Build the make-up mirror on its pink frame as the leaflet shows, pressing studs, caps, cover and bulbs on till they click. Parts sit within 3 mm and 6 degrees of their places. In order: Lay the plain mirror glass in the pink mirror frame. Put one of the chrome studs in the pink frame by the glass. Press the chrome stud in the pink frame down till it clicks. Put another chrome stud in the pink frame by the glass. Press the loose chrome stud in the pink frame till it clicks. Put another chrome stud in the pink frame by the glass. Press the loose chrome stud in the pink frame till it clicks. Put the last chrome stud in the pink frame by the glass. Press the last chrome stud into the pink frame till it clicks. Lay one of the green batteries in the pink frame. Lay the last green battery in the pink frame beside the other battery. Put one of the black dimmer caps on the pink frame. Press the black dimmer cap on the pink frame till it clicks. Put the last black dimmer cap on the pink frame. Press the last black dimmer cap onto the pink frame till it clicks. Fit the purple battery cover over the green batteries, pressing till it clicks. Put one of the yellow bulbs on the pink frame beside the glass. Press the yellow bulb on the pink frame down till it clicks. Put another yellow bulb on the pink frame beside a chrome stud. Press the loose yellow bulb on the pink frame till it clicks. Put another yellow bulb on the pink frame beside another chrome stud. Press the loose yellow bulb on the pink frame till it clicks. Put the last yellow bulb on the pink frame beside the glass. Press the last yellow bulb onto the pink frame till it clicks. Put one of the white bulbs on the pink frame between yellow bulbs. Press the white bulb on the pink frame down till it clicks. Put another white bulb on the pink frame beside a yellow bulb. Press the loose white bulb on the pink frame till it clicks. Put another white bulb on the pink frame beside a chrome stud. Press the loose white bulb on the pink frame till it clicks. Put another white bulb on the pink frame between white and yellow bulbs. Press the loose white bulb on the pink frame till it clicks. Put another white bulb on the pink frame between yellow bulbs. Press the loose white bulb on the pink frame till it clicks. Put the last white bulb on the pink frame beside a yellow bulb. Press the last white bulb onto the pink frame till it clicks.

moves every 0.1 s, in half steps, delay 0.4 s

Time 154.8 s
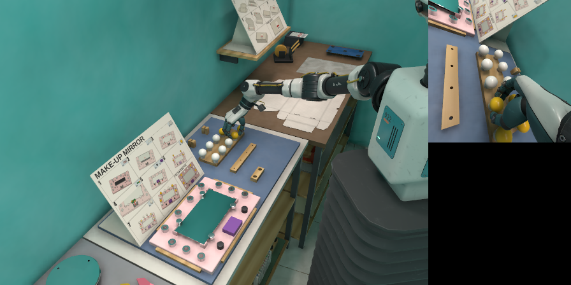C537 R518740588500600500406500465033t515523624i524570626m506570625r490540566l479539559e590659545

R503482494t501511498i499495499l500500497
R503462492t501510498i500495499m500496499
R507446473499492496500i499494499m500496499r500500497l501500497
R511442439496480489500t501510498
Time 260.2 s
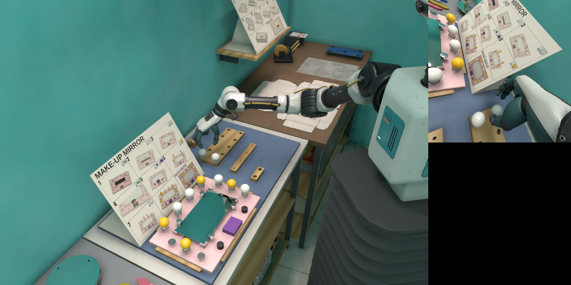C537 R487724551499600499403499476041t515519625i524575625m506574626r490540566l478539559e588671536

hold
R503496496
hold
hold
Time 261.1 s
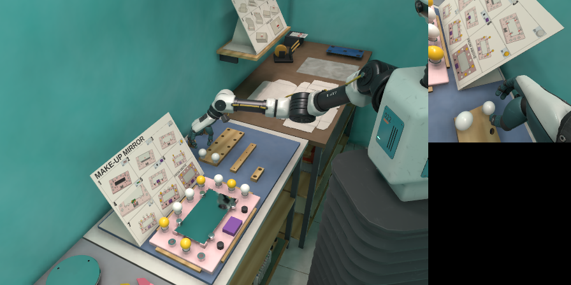C537 R482729557500600500402500483041t515519625i524575625m506574626r490540566l478539559e577671529

R503496496
hold
R503498496
R503512496
R504528499
R504536499
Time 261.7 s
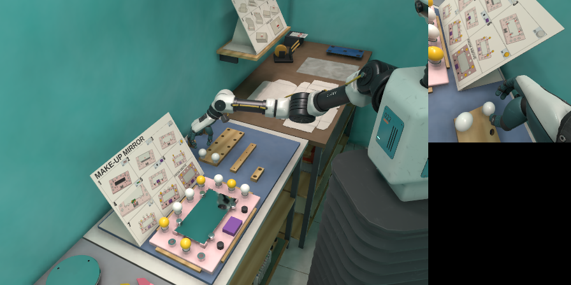C537 R481729557500600500402500483041t515519625i524575625m506574626r490540566l478539559e577671529

R502534498
R503528496
R503518496
R504508499
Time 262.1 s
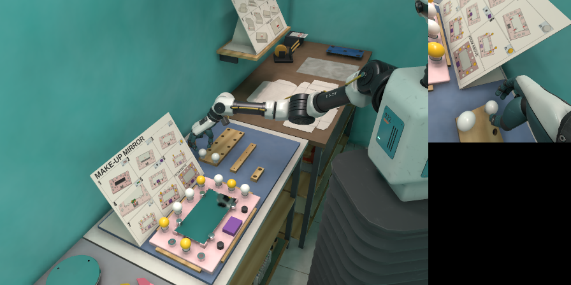C537 R482734557500600500402500482041t515519625i524575625m506574626r490540566l478539559e576672528

Rt500506500i500495500m500494500
hold
R502494498500502498500t500506500i500495500
Rt500505500i500495500m500494500
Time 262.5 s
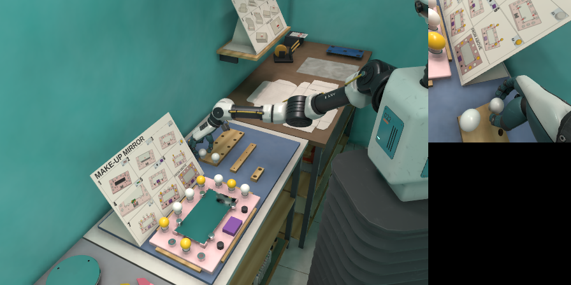C537 R482740557500600500402500482041t515519625i524575625m506574626r490540566l478539559e573672525

R503496496t500500499i500495500m500499499
Rt500502499i500499500m500498499
R503496496t500509498i499499499m500497498r500500499
Rt501515497i499497499m500494498r500500497l501501498
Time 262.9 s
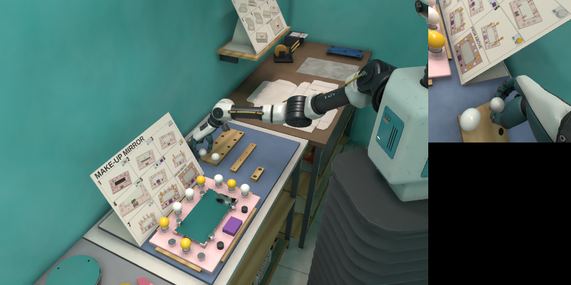C537 R482740557501600500401501483032t515523625i524570625m506570626r490540566l478539559e573672525

R503482496t501517496i499494498m500492497
R505462495i499493499m500492498r500500497l501501497
R517438487500494500500t501514497r500500497
R534422467498484498500l500500498
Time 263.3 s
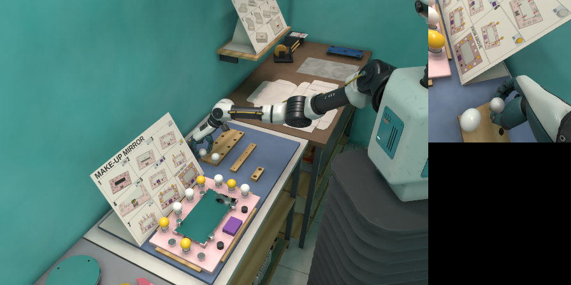C537 R482740557501600500401501483030t515524624i524569625m506569625r490540566l478539559e573672525

R539420440497476495500i499493498r500500497l500500498
R531428418497474493500
R507446404497474491500r500500497l500501498
R476468396497476491500
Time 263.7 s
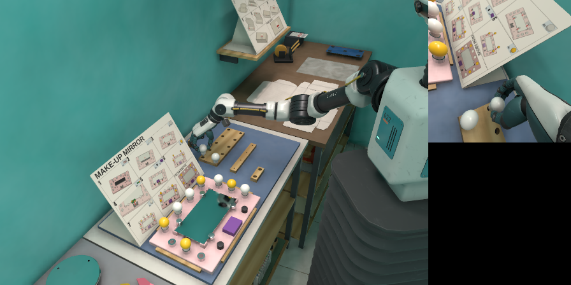C537 R483732555501600500402501480028t515525624i523569626m506569626r490540562l479540556e577672528

R450484394497480493500r500501497l500501498
R441494396499482494500
R441494396499482496500
R447494397500482498500
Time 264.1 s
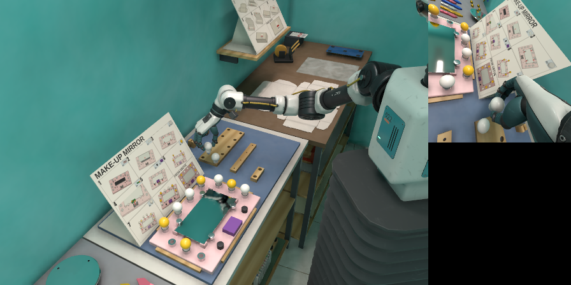C537 R488719539505600499407505463028t515525624i523568625m506568626r490540559l479541554e585672534

R456492395500484500500r499501499l500501499
R467490390500484500500
R477488388500484502500
R484490385499484504500
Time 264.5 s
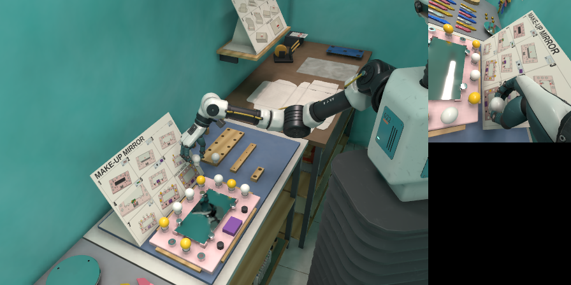C537 R475718517509600499413508451028t515525624i523568625m506568626r490541557l478541552e570677516

R492494385499486506500
R496500384499486506500
R496510386499486506500
R490520386499486506500
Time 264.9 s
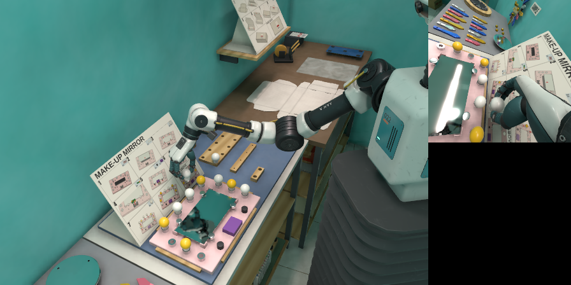C537 R468717495509600500420507441028t515525624i523568625m506568626r490542556l478542551e560677499

R483528389499486506500
R478532393499488506500
R477534400499488506500
R479532415499490506500t500515497i500494499r500501500
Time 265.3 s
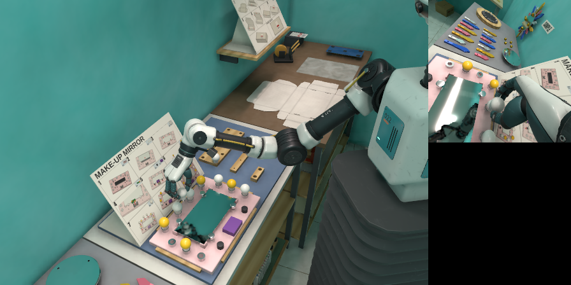C537 R466718471505600500426504433028t515525624i523568625m506568626r490542556l478542551e558680483

R482524432499492504500
R488518451501494504500
R495510473502494502500
R500506488
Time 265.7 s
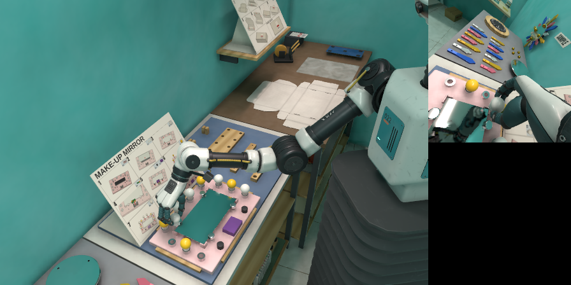C537 R461726449502600500432501426028t515525624i523568625m506568626r490542556l478542551e555676469

R501500496500500502500
hold
hold
hold
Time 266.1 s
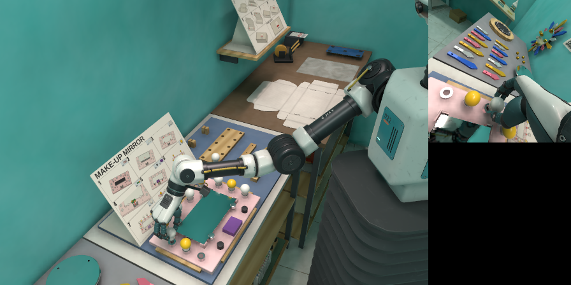C537 R459730441500600500436500423028t515525625i524568625m506568626r490543556l478542551e551670463

hold
hold
hold
R504496501
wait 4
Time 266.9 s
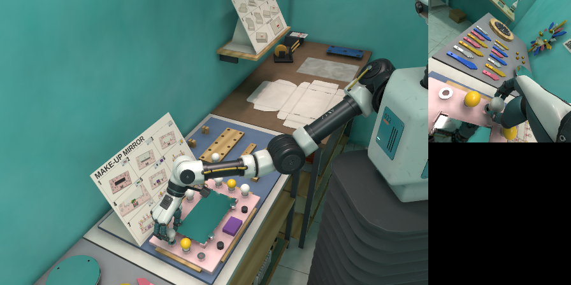C537 R459731440500600500436500424028t515525625i524568625m506568626r490543556l478542551e551670463

R502498500
R502500500
R504504501
R504506499
R502508498
R500508498
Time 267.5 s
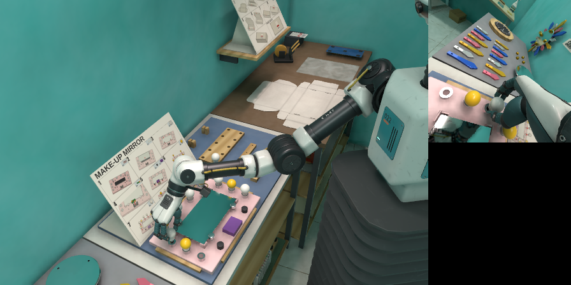C537 R459731441500600500436500424028t515525625i524568625m506568626r490543556l478542551e551670463

R502508498
R504508499
hold
hold
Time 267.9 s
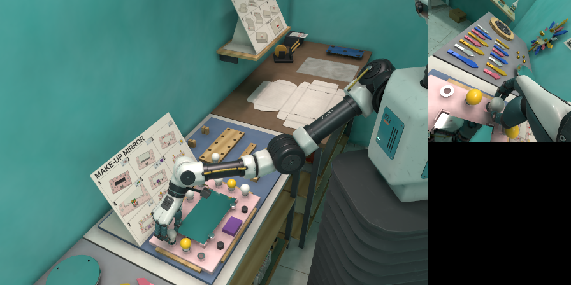C537 R459733441500600500436500424028t515525625i524568625m506568626r490543556l478542551e551670463

R502496498
hold
hold
Rt501507498i499497499m500496498
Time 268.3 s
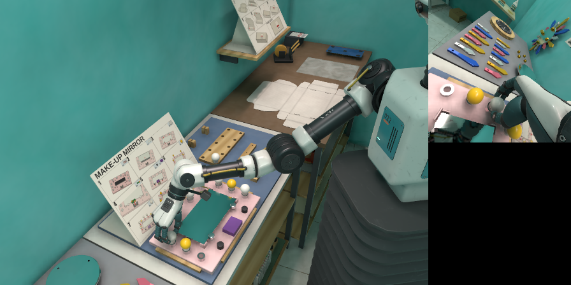C537 R459735441500600500436500424028t515525625i524568625m506568626r490543556l478542551e550669463

R502496498500498500500t500501500i500499500m500499500
Rt500498500i500502500m500502500
R502492498500500500500t500496500i500504500m500504500
R502486498500502500500t500496500i500505500m500505500
R503476496
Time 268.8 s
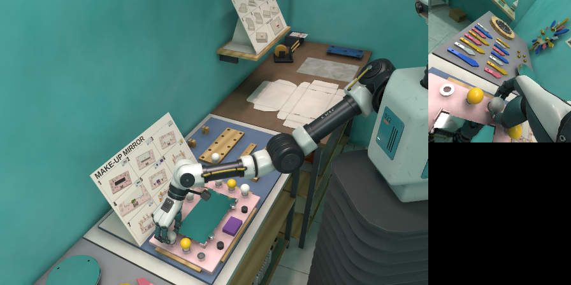C537 R459735441500600500436500423029t515525625i524569625m506569626r490543556l478542551e550669463

R503470496i500501500r500499504l500499501
R503470496t500508500i499493500m500493500r500498510l501497509
R502476498t500514500i499488500m500487500l501497508
R502486498i500488500m500487500r500499506
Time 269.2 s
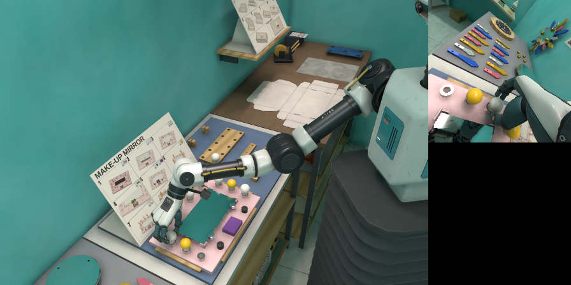C537 R459733441500600500436500424037t515521625i524573625m506573626r490543556l478542551e550669463

Rt500508498i500496499m500496498
R502498498t502524491i498488496m499488495r500500498l500500499
Rt501508497i499495499m500495498r500500499l501500500
R502500498t502521492i498488497m500487496r500500498l500500498
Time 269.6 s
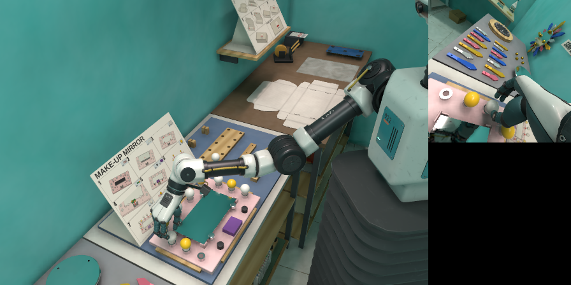C537 R459728441500600500435500424022t515529625i523565626m506565626r490541565l479539559e551671463

Rt504527484i498484493m499485492r500500497l501500497
R502500498t499489504i501504501m500504502r500500501l500500501
R502506500i501504502l500500502
R504512501t498486505i500505502m498508504r500500502l500500502
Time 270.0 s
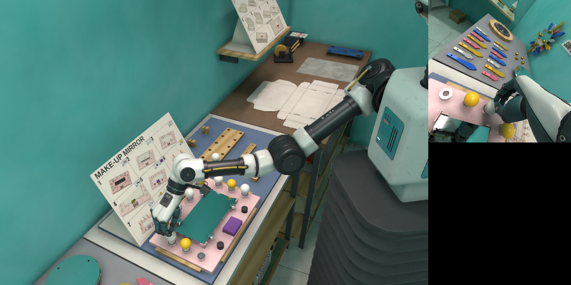C537 R459729441500600500436500424000t516545620i523556624m506555623r490540565l479539559e551671463

R508520501t497486504i500502501m499504502r500500501l500500501
R509528504t497485505r500500501
R509534504t497483505
R511540504t497481506
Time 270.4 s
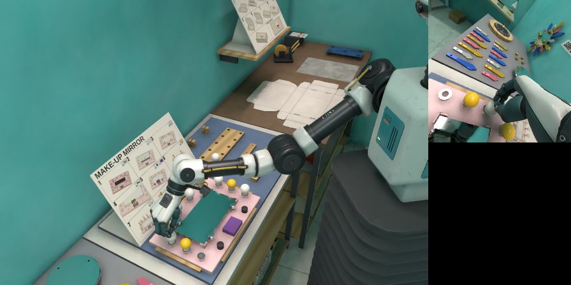C537 R458729440499600499436499424000t517545621i524559625m507557624r490540565l479539559e551670463

R511546504t497478506
R513552504t497476506
Rt496474506
Rt496472506
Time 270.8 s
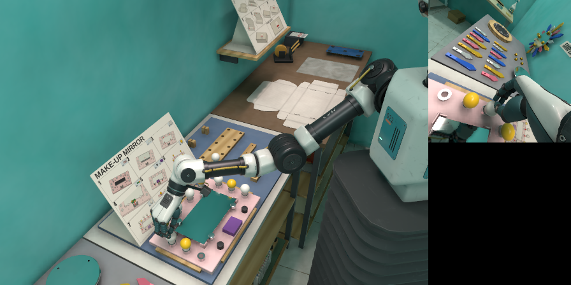C537 R458729440498600499435498424000t516545621i524560626m506560626r490540566l478539559e550669463

R513554506t496469506
Rt496468506
Rt495467505
R515550509t495466505
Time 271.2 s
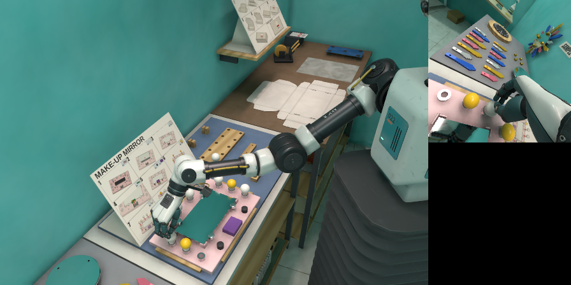C537 R458729440497600499435497424000t516545621i524560626m506560626r490540566l478539559e550669463

R514542511t495465505
R512532510t496453502i500510500m500510500
R512520512t496452500
R510504512t498464497i500510500m500510500
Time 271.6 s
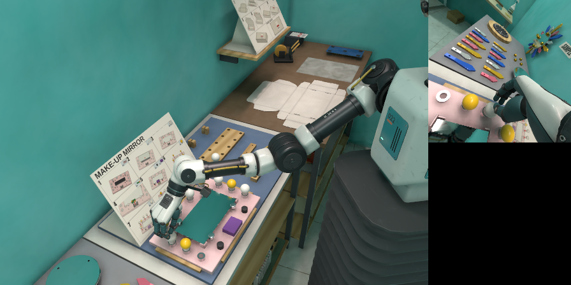C537 R458729439497600499435497424003t516542622i524560626m506560626r490540566l478539559e549669463

R501456506t502505499i500508500m500508500
R510450524t502519501m500506500
R520458558500498500500t502520501
R527472588498498498500
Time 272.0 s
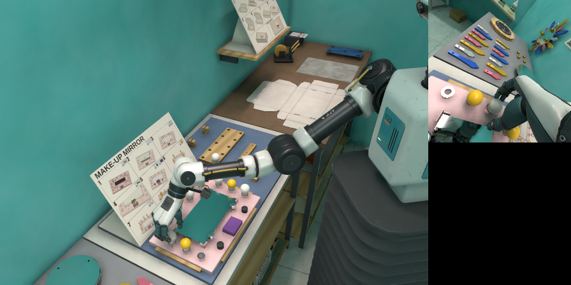C537 R459732441500600500436500424054t512500625i524568626m506569626r490540566l478539559e551670463

R528482603t501506499
R530490605
R530496605
R533498601
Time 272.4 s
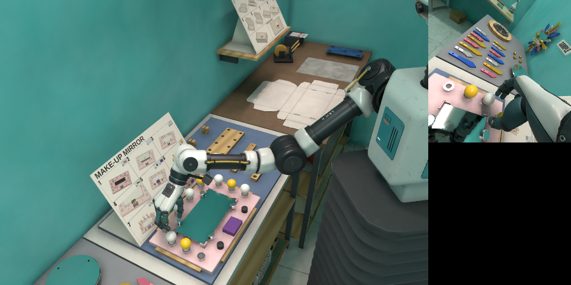C537 R460724447500600500436500423047t514513625i524574626m506575626r490540566l478539559e553674467

R535498602
R535498602500500498500
R535500602
R537502602
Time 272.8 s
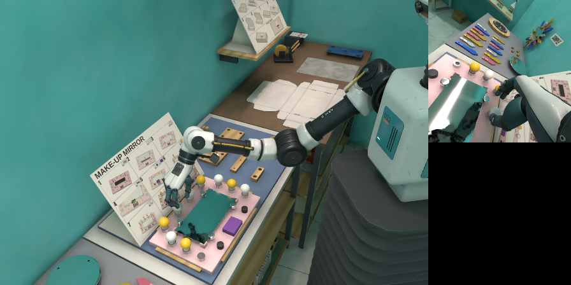C537 R467722472500600499436500423041t515519624i524574626m506575626r490540566l478539559e558679482

R537504602
R537502602
R537504600
R539506598
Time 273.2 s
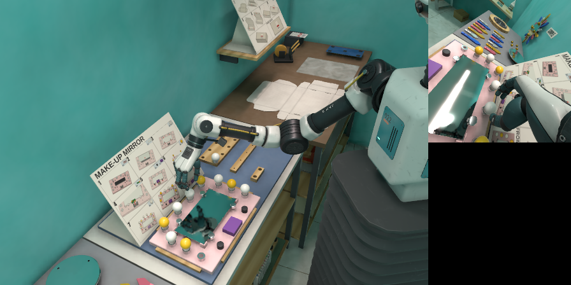C537 R474723493501600499436500423041t515519624i524574626m506575626r490540566l478539559e564681499

R541508601
R541508599
R543510599
R540510593502500502500
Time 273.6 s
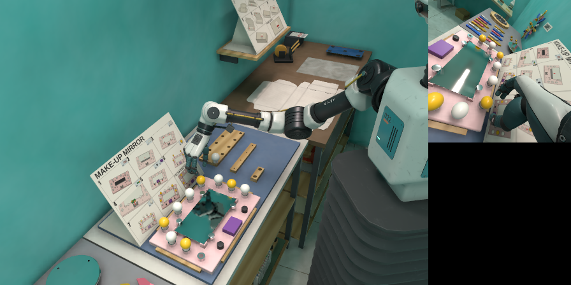C537 R481724515501600499436500423041t515519624i524574626m506575626r490540566l478539559e571678515

R539510580
R532506561
R523502543500502500500
R514500525
